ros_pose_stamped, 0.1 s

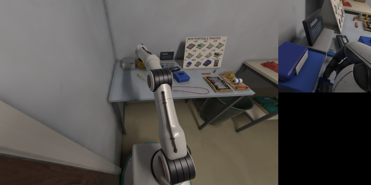R 882 -39 25, 44 -2 -90, -3 -100 1, 1, tips 22 51 155, 25 83 157, 10 64 89, -15 61 79, -32 59 72. Base. Camera 21 152 562, 68 -4 -73, -5 -100 0
pose: {position: {x: 0.8819, y: -0.0390, z: 0.0248}, orientation: {x: 0.974, y: -0.014, z: 0.225, w: 0.007}}
gripper: {position: 0.0012}
thumb: {thumb_x: 0.0219, thumb_y: 0.0509, thumb_z: 0.1550}
index: {index_x: 0.0254, index_y: 0.0828, index_z: 0.1570}
middle: {middle_x: 0.0095, middle_y: 0.0640, middle_z: 0.0887}
ring: {ring_x: -0.0147, ring_y: 0.0609, ring_z: 0.0794}
little: {little_x: -0.0316, little_y: 0.0591, little_z: 0.0719}
base: {forward: 0.0000, left: 0.0000, turn_left: 0.000}

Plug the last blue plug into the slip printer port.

pose: {position: {x: 0.8876, y: -0.0384, z: 0.0240}, orientation: {x: 0.974, y: -0.012, z: 0.225, w: 0.007}}
gripper: {position: 0.0000}
thumb: {thumb_x: 0.0277, thumb_y: 0.0728, thumb_z: 0.1441}
index: {index_x: 0.0300, index_y: 0.0617, index_z: 0.1442}
middle: {middle_x: 0.0095, middle_y: 0.0640, middle_z: 0.0886}
ring: {ring_x: -0.0150, ring_y: 0.0613, ring_z: 0.0791}
little: {little_x: -0.0310, little_y: 0.0591, little_z: 0.0718}
base: {forward: 0.0000, left: 0.0001, turn_left: 0.000}
